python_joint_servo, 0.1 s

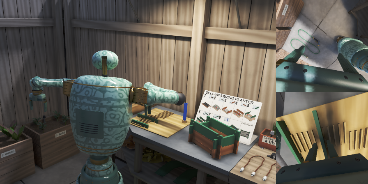R joints 85 50 -79 116 117 -115 37, 457 -214 65, 0 -1 -100, 91 -41 0, 32. L joints 91 19 90 122 54 123 -3, 174 574 101, 0 0 -100, 0 -100 0, 110. Torso joints 245. Base. Camera -1385 -632 813, 92 25 -29, 27 -96 3
right.servo_j([1.487, 0.867, -1.377, 2.028, 2.050, -2.002, 0.652])
right.gripper.move(0.032)
left.servo_j([1.584, 0.327, 1.564, 2.131, 0.948, 2.144, -0.049])
left.gripper.move(0.110)
torso.move(0.245)
base.move(0.000, 0.000, 0.000)

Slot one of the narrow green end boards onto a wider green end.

right.servo_j([1.479, 0.864, -1.376, 2.023, 2.036, -1.995, 0.647])
